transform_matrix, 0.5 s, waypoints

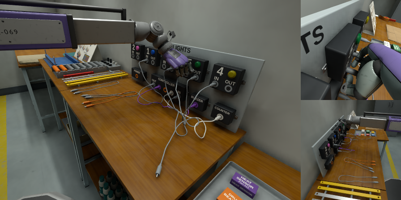R 803 -241 179, 45 -2 -89, -3 -100 0, 6, tips 17 30 104, 18 66 105, 6 36 86, -8 30 75, -18 31 68. Base. Camera 232 -633 390, 61 65 -46, 75 -66 6
matrix: 0.892 -0.034 0.451 0.803 -0.030 -0.999 -0.016 -0.241 0.451 0.001 -0.893 0.179; gripper: 0.006; thumb: 0.017 0.030 0.104; index: 0.018 0.066 0.105; middle: 0.006 0.036 0.086; ring: -0.008 0.030 0.075; little: -0.018 0.031 0.068
base: 0.000 0.000 0.000

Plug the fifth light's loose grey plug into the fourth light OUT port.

matrix: 0.881 0.292 0.372 0.747 0.267 -0.957 0.117 -0.241 0.390 -0.003 -0.921 0.190; thumb: 0.017 0.030 0.103; index: 0.018 0.065 0.105; ring: -0.008 0.031 0.078; little: -0.017 0.033 0.071
